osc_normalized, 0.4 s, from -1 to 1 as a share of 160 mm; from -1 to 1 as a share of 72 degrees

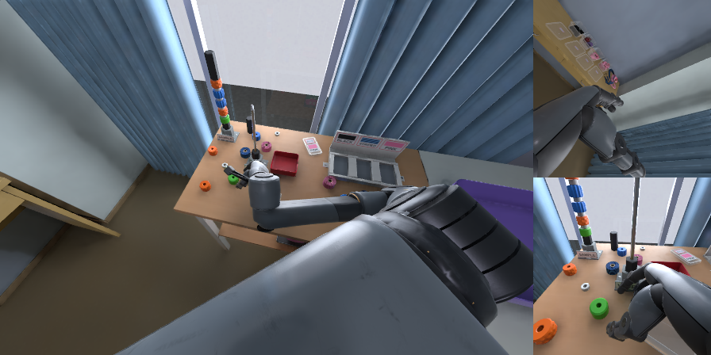R 456 -122 62, 42 40 -82, 62 -79 -7, 33, tips 17 12 124, 27 80 125, 6 44 75, -13 40 67. L 283 515 460, 90 -44 -1, -41 -84 36, 96, tips 17 13 122, 29 -106 123, 6 -107 125, -18 -107 121. Base. Head -27 56. Camera 113 -33 579, 50 -26 -83, -46 -89 0

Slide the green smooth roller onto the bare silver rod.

[0.126, 0.061, -0.084, 0.000, 0.000, 0.000, 0.31, 0.000, 0.000, 0.000, 0.000, 0.000, 0.000, 0.000, 0.000, 0.000, 0.000, 0.000, 0.000, -0.003, 0.000, 0.000, 0.000, 0.000, 0.000, -1.00, 0.000, 0.000, 0.000, 0.000, 0.000, 0.000, 0.000, 0.000, 0.000, 0.000, 0.000, 0.000, 0.000, 0.000, 0.000, 0.000, 0.000]
